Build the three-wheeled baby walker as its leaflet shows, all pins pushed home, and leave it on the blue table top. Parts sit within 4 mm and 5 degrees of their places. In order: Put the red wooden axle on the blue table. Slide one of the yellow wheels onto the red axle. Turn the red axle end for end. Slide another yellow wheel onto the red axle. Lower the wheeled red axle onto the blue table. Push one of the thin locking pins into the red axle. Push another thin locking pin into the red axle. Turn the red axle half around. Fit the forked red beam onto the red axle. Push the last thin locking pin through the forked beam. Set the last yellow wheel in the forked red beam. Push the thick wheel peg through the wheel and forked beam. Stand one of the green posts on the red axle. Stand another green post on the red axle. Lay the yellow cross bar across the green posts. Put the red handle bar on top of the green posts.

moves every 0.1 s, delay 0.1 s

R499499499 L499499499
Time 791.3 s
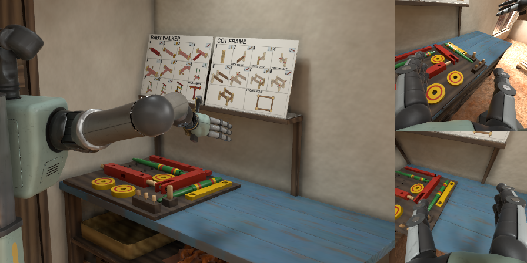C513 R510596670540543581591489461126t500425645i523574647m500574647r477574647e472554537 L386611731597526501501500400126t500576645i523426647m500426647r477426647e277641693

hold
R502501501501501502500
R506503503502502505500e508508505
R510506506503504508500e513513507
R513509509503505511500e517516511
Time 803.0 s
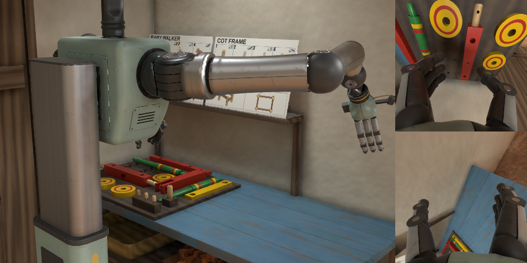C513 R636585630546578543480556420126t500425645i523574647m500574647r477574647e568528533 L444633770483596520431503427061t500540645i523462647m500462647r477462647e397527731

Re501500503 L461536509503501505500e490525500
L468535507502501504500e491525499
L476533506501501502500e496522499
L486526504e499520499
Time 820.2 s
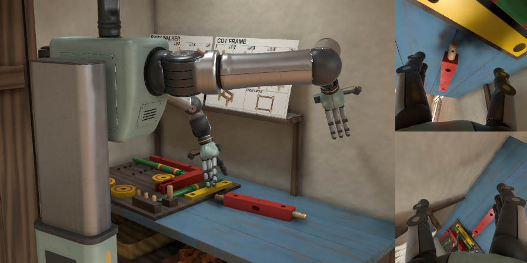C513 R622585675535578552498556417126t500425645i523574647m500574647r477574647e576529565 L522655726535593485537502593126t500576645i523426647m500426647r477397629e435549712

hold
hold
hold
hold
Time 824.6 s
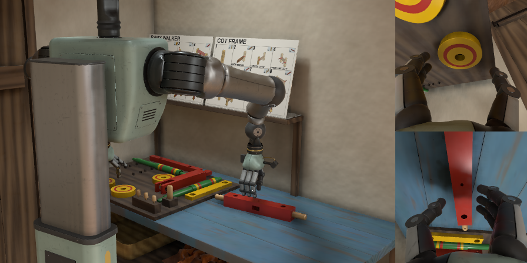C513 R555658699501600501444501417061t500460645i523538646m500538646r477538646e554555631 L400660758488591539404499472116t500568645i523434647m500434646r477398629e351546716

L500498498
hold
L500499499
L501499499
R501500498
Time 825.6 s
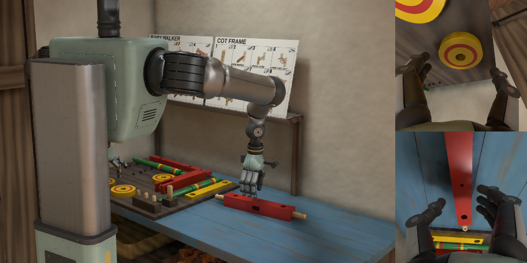C513 R555658698501600501444501417061t500460645i523538646m500538646r477538646e555555631 L400660758488591539404499473116t500568645i523434647m500434646r477398629e352546716

R503512494500500499500 L501512501500499500500
R503516495 L500515501
R501516497 L500515502e511506504
R500513498 L499512502
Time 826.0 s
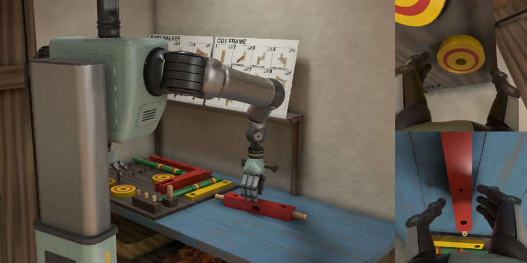C513 R556663697502600500444501417061t500460645i523538646m500538646r477538646e554557631 L400665758488591539404499472116t500568645i523434647m500434646r477398629e354548717

R500508498 L499507501
R500503498
hold
hold
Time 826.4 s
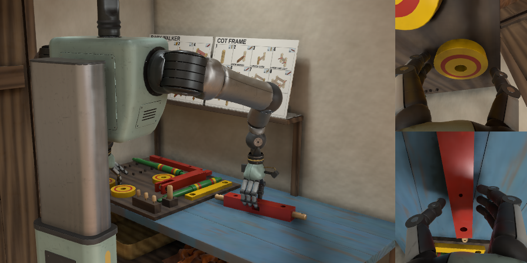C513 R556667697502600500444502417061t500460645i523538646m500538646r477538646e552559632 L400669759488591538404499472116t500568645i523434647m500434646r477398629e356550717

hold
Rt500502500i500498500m500498500r500498500 Lt500497500i500501500m500502500
Rt500505500i500495500m500495500r500495500 Lt500494500i500504500m500505500
Lm500505500
Rt500505500i500495500m500495500r500495500 Li500504500m500505500
Rt500505500i500495500m500495500r500495500 Li500504500m500505500
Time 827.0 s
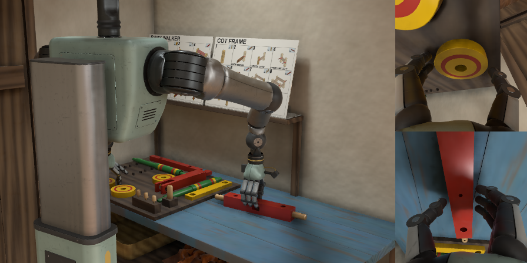C513 R556667697502600500444502417054t500463645i523535646m500535646r477535646e552559632 L400669759488591539404499472107t500563645i523438647m500438647r477398629e356550717

Rt500505500i500495500m500495500r500495500 Lt500499499m500505500
Rt500505500i500495500m500495500r500495500 Lt500498499i500504499m500505500
Rt500505500i500495500m500495500r500495500 Lt500497500i500504500m500505500
Rt500505500i500501500m500500501r500500501 Lt500496500i500504500m500500501
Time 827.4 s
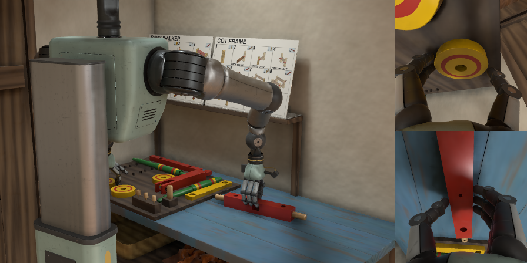C513 R556667697502600500444502417044t500468645i523530647m500530647r477530647e552559632 L400669759488591539404499472100t500561645i523442647m500443646r477398629e356550717

Rt500505499i500498500m500498500r500498500 Lt500496500i500505500m500499500
Rt500514496i500493498m500493498r500493498 Lt500496500
Rt500522492i500487496m500487496r500487496 Lt500502500i500505500
Rt500524491i500486496m500486496r500486496 Lt500496501m500504501
Rt500524492i500486497m500486497r500486497 Lt500485501i500511501m500512501r500503502
Lt500473500i500518500m500519501r500506505
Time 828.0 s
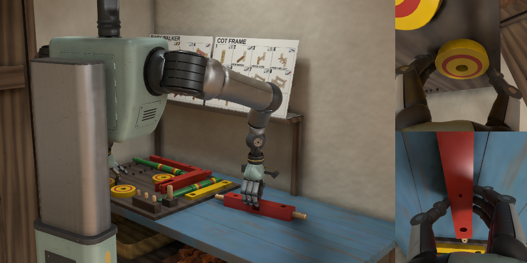C513 R556668697502600500444502417040t500471644i523528646m500528646r477528646e552560632 L400669759488591539404499472096t500558645i523447647m500445647r477398630e356550717

Lt500472499i500520500m500520500r500506505
Lt500471498i500522499m500522499r500506505
Lr500506505
Lr500507505
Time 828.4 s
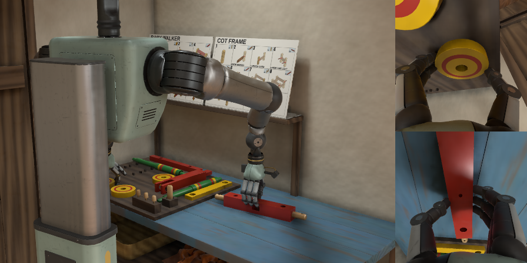C513 R556667697502600500444501417040t500471644i523528646m500528647r477528647e552560632 L400669759488591539404499472092t500556645i523448647m500446647r477405635e356550717

Lr500506504
hold
R500498499 L501498499r500504502
R500496499 L501493499r500504502
R500492499 L501486499r500505502
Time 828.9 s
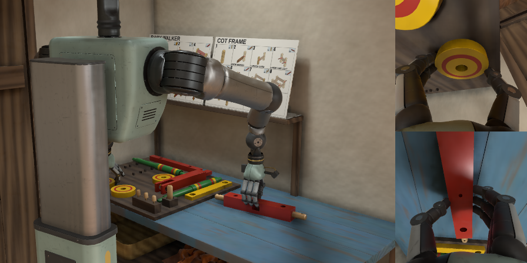C513 R556667697502600500444501417040t500471644i523528646m500528647r477528647e552559632 L400669759488591538404499472092t500556645i523448647m500446647r477412640e356550717

R500485499 L501477498499500499500r500505503
R500480499 L504470497498499497500r500505503
R500476500 L512466495496498493500r500505502
R499476500 L520467494494498489500r500502501
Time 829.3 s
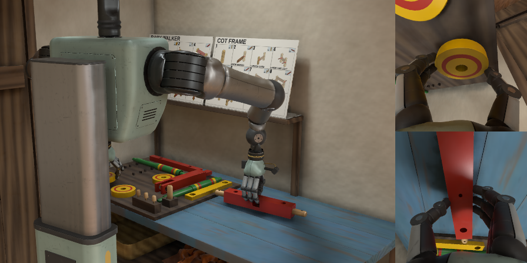C513 R556663697502600501444502417040t500471644i523528647m500528647r477528647e554557631 L401660759490592537404501471092t500556645i523448647m500446647r477418644e352546716

R500476499 L528471493493497486500e495487498
R500477500 L533474492491497485500r500501500e498489500
R500477500 L537477491490497485500
R500477500 L539482490490496485500
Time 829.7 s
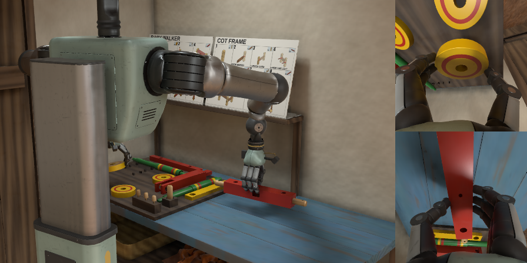C513 R556653698502600501444502417040t500471644i523528647m500528647r477528647e557552630 L413647756507596527407516467092t500556645i523448647m500446647r477421645e347540714

R500477499e501486503 L542487489490496484500
R499479500e500484504 L544492488490497485500
R500485499e499487504 L545495489489497485500
R500489499e498489505 L547496488488497485500
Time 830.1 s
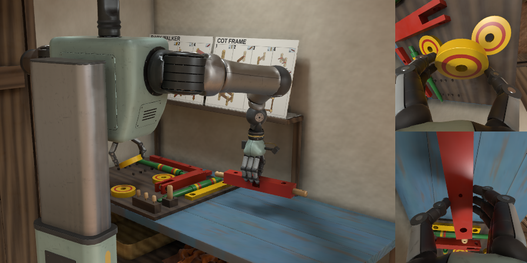C513 R556644698502600501444502417040t500471644i523528647m500528647r477528647e558546629 L431642751528595513414530458092t500556645i523448647m500446647r477422645e350541716

L546498488489497486500
L547499488489497486500
L547500488488497486500
L547500488487498486500
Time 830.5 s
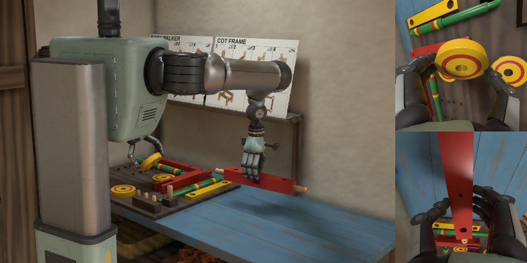C513 R556642699502600501444502417040t500471644i523528647m500528647r477528647e558543630 L452641746547588498424539448092t500556645i523448647m500446647r477422645e357545719

L547501488487498487500e526517506
L547503488487498487500e528519505
L544504489487498487500e528522503
L542505489486498487500e530525501
